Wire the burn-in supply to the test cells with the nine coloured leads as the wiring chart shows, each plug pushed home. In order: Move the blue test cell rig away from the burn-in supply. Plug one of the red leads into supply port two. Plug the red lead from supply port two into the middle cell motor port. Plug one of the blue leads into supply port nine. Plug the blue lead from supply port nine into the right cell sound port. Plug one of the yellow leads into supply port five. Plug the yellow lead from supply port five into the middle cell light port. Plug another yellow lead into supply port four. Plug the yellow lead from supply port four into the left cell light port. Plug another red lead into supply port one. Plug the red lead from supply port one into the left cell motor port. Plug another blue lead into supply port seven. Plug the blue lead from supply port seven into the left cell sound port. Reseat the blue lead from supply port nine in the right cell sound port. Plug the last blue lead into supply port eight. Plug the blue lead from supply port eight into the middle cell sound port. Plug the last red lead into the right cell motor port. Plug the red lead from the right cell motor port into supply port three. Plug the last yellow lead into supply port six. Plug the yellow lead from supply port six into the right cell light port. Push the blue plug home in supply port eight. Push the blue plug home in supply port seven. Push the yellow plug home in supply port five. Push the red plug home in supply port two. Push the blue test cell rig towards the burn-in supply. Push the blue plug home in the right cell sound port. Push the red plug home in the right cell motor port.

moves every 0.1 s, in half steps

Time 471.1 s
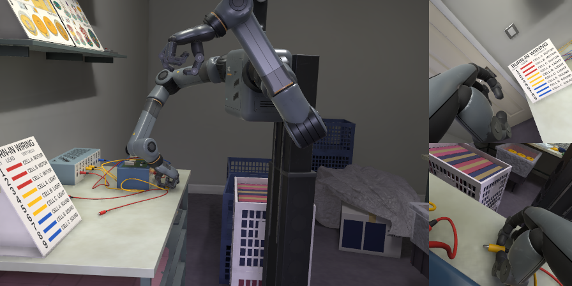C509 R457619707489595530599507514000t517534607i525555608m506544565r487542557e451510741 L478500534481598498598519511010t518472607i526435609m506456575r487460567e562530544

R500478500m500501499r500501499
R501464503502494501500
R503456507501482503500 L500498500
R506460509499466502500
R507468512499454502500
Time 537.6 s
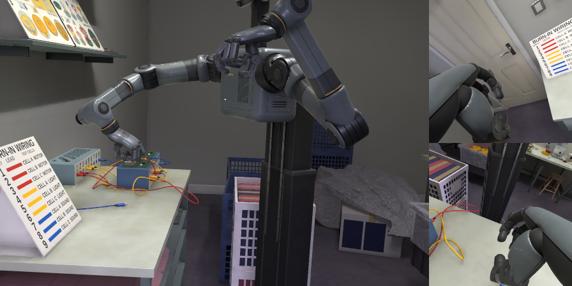C509 R428580649497594533599507487011t517528607i526565609m506544575r487540566e433506706 L513500521482598494592519535010t518472607i526435609m506456575r487460567e591530551

R494516474500552500500
R492518473499552502500
R489520473497552501500
R485522473497554501500
R482528473499552502500
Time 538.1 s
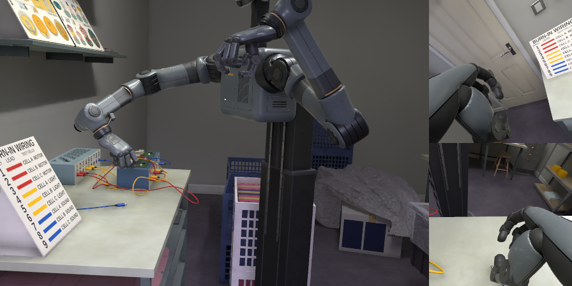C509 R425585641514594530580507440011t517528607i526565609m506544575r487540566e434511709 L513500520482598494592519535010t518472607i526435609m506456575r487460567e591530551

R479532471499552502500
R476538471499554502500
R475548473499554502500
R474562478497552501500
R476580481497548501500
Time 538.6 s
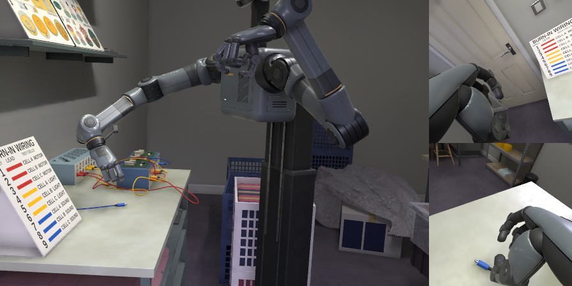C509 R419597633527594520541507409011t517528607i526565609m506544575r487540566e437519710 L513500520482598494592519535010t518472607i526435609m506456575r487460567e591530551

R483584486499538502500
R493572493501522503500
R500550500501510503500
hold
R502504501
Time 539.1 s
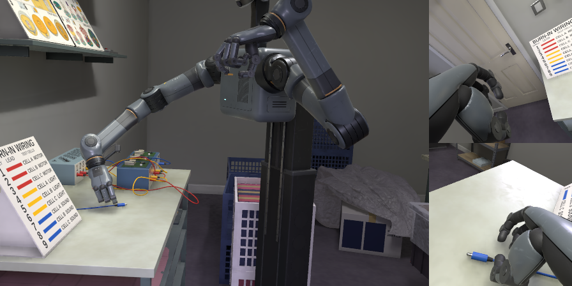C509 R417613631531594514522508403011t517528607i526565609m506544575r487540566e441527707 L513500520482598494592519535010t518472607i526435609m506456575r487460567e591530551

hold
R500500500
R505504506
R514514519497500501500
R519520525
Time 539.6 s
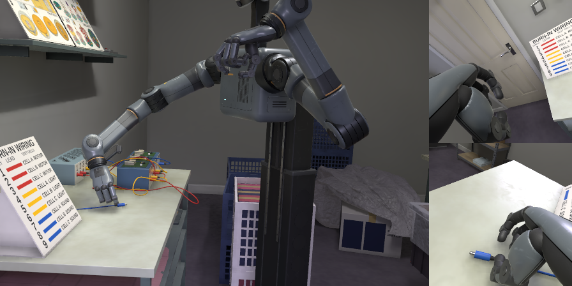C509 R418614633530594513522507403011t517528607i526565609m506544575r487540566e441528710 L513500520482598494592519535010t518472607i526435609m506456575r487460567e591530551

R516522523
R510520514
R505520506
R500514500
R500506500
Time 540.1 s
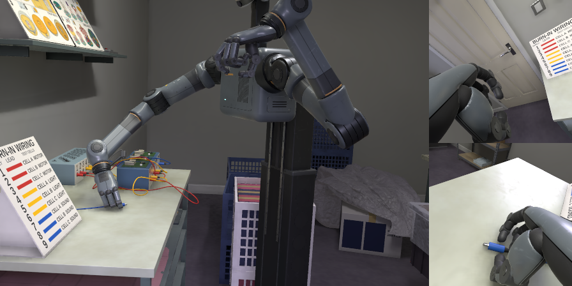C509 R421619636530595513522506403010t517528607i526565609m506544575r487540566e443530712 L513500521482598494592519535010t518472607i526435609m506456575r487460567e591530551

hold
hold
Rt500505500i499496500
hold
hold
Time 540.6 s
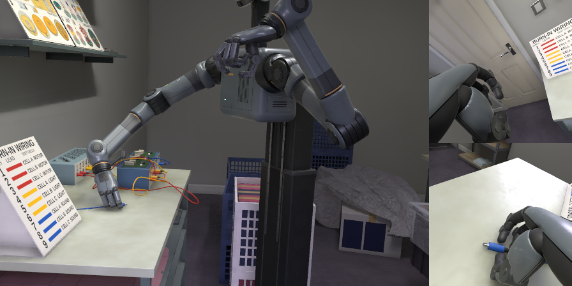C509 R421619636530595513522506403006t517531607i525562608m506544575r487540566e443530712 L513500521482598494592519535010t518472607i526435609m506456575r487460567e591530551

Ri500496501
Ri500496501
Ri500496501
Rt500502501i500495500
Rt500499500i500499499
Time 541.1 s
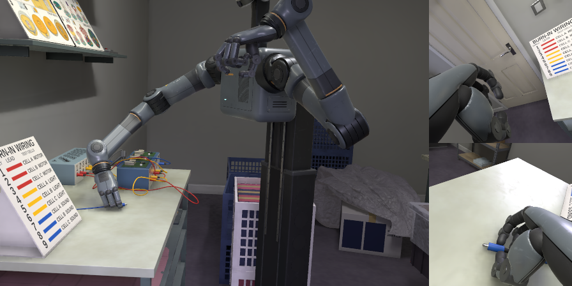C509 R421619636530595512522506403002t517533607i525557609m506544575r487540566e443530712 L513500521482598494592519535010t518472607i526435609m506456575r487460567e591530551

R501506503t500502499i500498498m500500498r500500499
Ri500498498m500500497r500500497
Rt501503500i500497499
Rt500503500m500500497r500500497
Rm500500497r500500497
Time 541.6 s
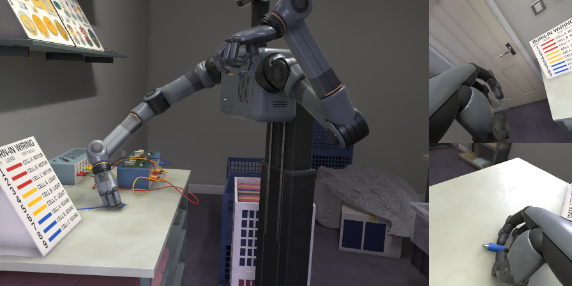C509 R421619636530595513522506403000t518533606i525556608m506544572r487540563e443530712 L513500521482598493592519535010t518472607i526435609m506456575r487460567e591530551

hold
Rm500500497r500500497
Rt501506498i500494497m500500497r500501498
Rt501510496i499490495m500500497r500501498
R500504500t502512495i499489494m500500497r500501498 L500500500
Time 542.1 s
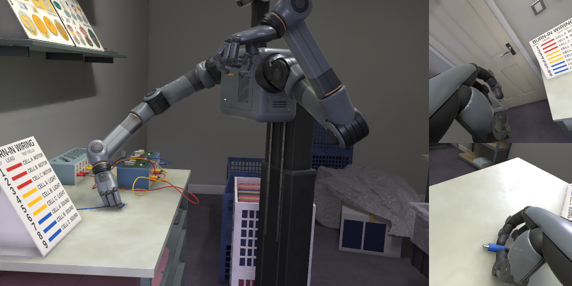C509 R421619636530595513522506403000t517534606i525555608m506544567r487541559e443530712 L513500521482598493592519535010t518472607i526435609m506456575r487460567e591530551

R500504500m500500497r500501498
R500498500r500501498
R500488500m500501498
R499474502500498500500t502510496i499491495r500501499
R498458506499494502500t502506498i500495497r500501499
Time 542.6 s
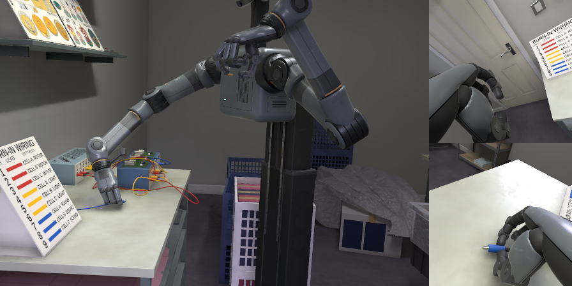C509 R421615636529595513523506403000t516535606i525555608m506545564r486543557e442528713 L513500520482598494592519535010t518472607i526435609m506456575r487460567e591530551

R495450521500484500500t502504499i500496498
R489454541501470498500t503505498i500495498
R486458556501458498500t503507497i500494497
R483456564500450500500t502508497i499492496 L498500499
R483456568501446498500t502509496i499491495
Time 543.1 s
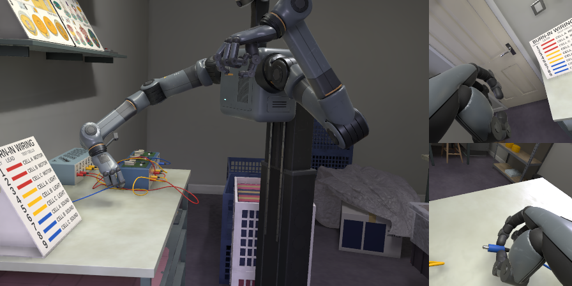C509 R417602650522595522555506417000t516535607i525555609m506545563r486543556e439520717 L513500520482598494592519535010t518472607i526435609m506456575r487460567e591530551

R483454571503446499500t502511495i499490494
R484454569503446499500t503512494i499489493
R481456570503446499500
R479458573503446499500t504513494i499488493
R478460575501446498500
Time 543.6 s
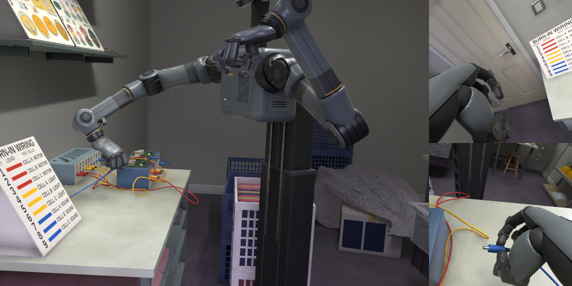C509 R411591669508595531589508454000t516535607i525555609m506545563r486543556e436511719 L513500520482598494592519535010t518472607i526435609m506456575r487460567e591530551

R477462576504446498500
R473466578503446499500
R470466579503446499500
R472468580504446501500
R471468582504446501500
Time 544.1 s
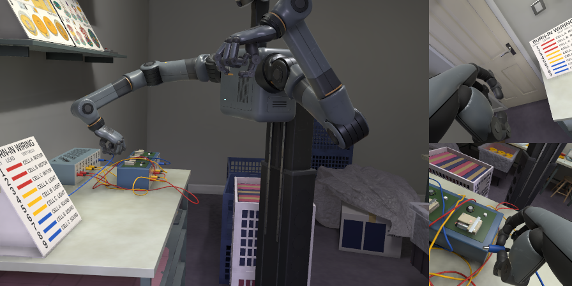C509 R403582691491594532600508504000t516535607i525555609m506545563r486543556e436501725 L513500520482598494592519535010t518472607i526435609m506456575r487460567e591530551

R470470583503446499500e505458528
R469472585503448499500
R469472585503448499500
R471478589503446499500
R469484595503446499500
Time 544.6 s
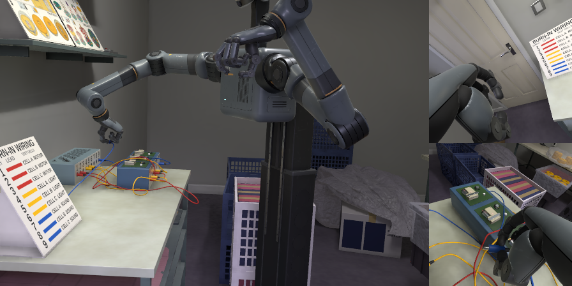C509 R394575714476594524585508552000t516535607i525555609m506545563r486543556e440491736 L513500520482598494592519535010t518472607i526435609m506456575r487460567e591530551

R471494603503448499500
R474506613503448499500
R475518618501450498500
R476528624499450497500
R477538622498454499500
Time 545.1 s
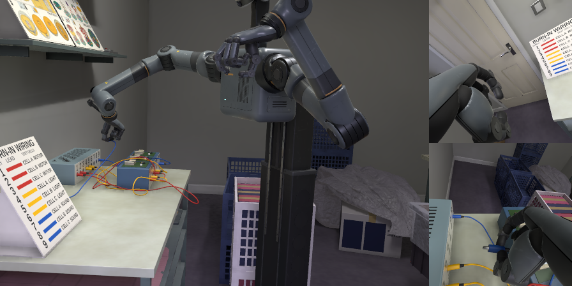C509 R386581748468594509548507588000t516535607i525555609m506545563r486543556e452484752 L513500520482598494592519535010t518472607i526435609m506456575r487460567e591530551

R480546617498456499500
R483556600496462499500
R486566573493474500500
R490576546492484502500
R492584526491492503500e481538485
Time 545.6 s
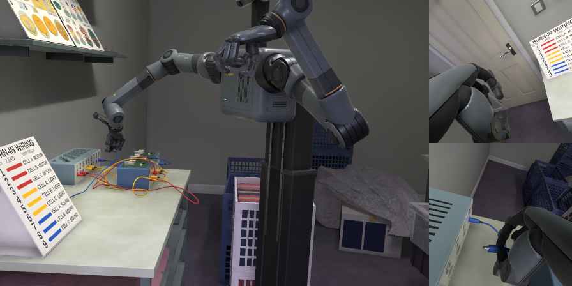C509 R383597765468595497527512595000t516535607i525555609m506545563r486543556e454488754 L513500521482598494592519535010t518472607i526435609m506456575r487460567e591530551

R494580515491496503500
R498568511491498503500
R500548510
R501520506
R500504500t505511495i499490494
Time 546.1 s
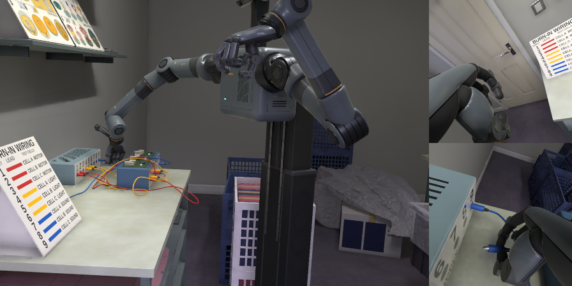C509 R382610768467594492526517595000t516535607i525555609m506545563r486543556e451497751 L513500521482598493592519535010t518472607i526435609m506456575r487460567e591530551

Rt504507497i499493496
Rt504506498i500494497
hold
hold
R501500498
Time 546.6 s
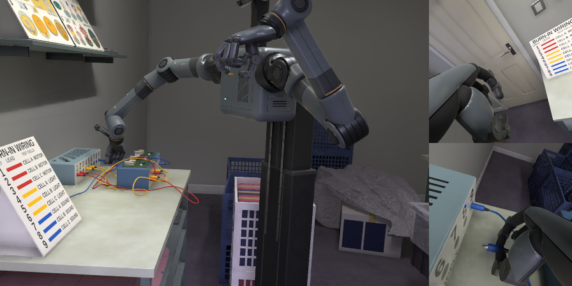C509 R382610768467594492526517595000t518534608i525555609m506545563r486543556e451497751 L513500520482598493592519535010t518472607i526435609m506456575r487460567e591530551

R499500497
L500500500
hold
hold
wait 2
R483504500500504500500
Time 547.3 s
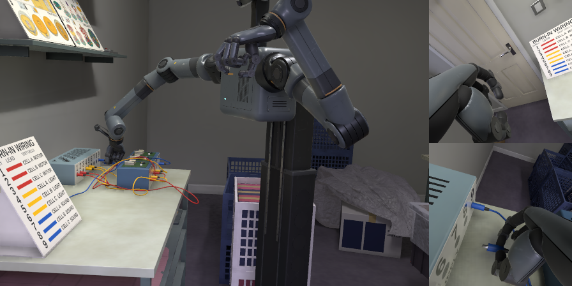C509 R381610767467594492527517595000t518534608i525555609m506545563r486543556e451497751 L513500521482598493592519535010t518472607i526435609m506456575r487460567e591530551

R466508501500508500500t502509495i499492495
R462508498498506499500t502510495i499491495
R470504499t502513494i499489493 L500500500
R483500500500502500500t503514493i499487492 L500500500
Ri499488492
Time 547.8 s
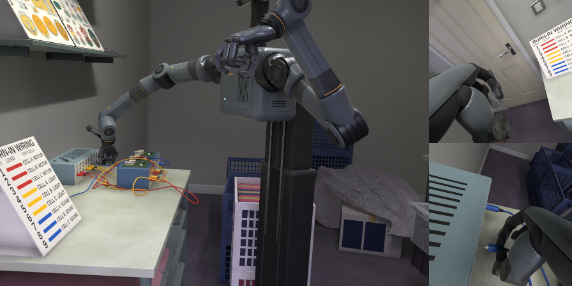C509 R373611767467594493531518594000t517535607i525555609m506545563r486543556e447504746 L513500521482598494592519535010t518472607i526435609m506456575r487460567e591530551

Rt503510495i499491494
hold
L500500500
hold
R499500502502502501500
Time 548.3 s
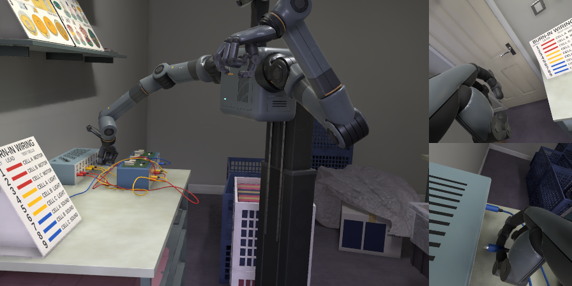C509 R373611767467594493531517594000t517535607i525555609m506545563r486543556e447504746 L513500521482598493592519535010t518472607i526435609m506456575r487460567e591530551

R497500501501504503500
R496502499499506504500
R493502500501506503500
R488502499501504503500
R487500498
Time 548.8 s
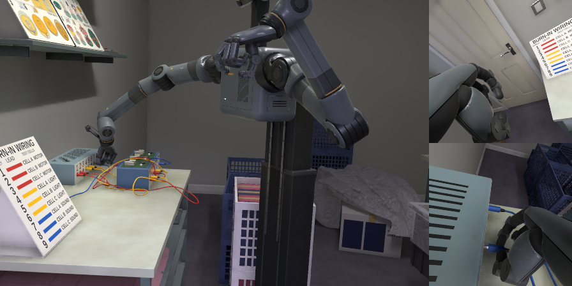C509 R371612767464593495534518592000t517535607i525555609m506545563r486543556e446506744 L513500520482598494592519535010t518472607i526435609m506456575r487460567e591530551

R491500499
R494498498i499490494
R494498498t504513494i499488493 L500500500
Rt504515492i499486491 L500500500
Rt505517491i499484490
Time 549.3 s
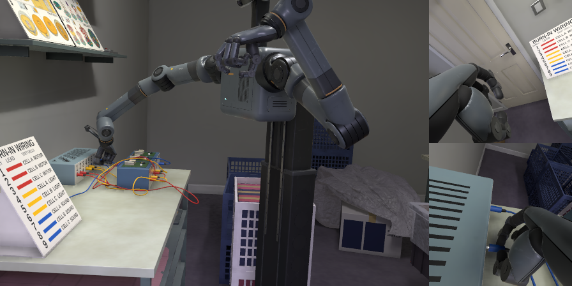C509 R371611767464593495535518592000t516536607i525555609m506545563r486543556e446506743 L513500521482598494592519535010t518472607i526435609m506456575r487460567e591530551

R494498498499500497500t506519489i499482487
R491496496500498490500t506520488i499481486
R489496495500498490500
R487498494
R483498493
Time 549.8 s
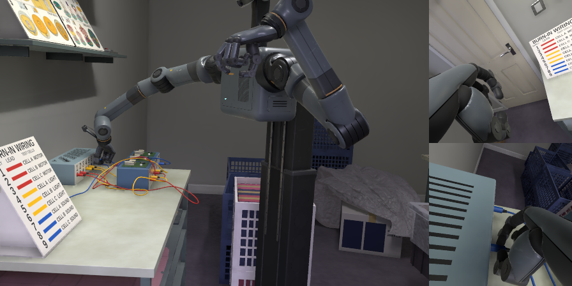C509 R370611767469595495535516592000t516536607i525556609m506545563r486543556e445508741 L513500521482598493592519535010t518472607i526435609m506456575r487460567e591530551

R478498493
R477498491
R480498491
R488500492
R498500496 L497502498
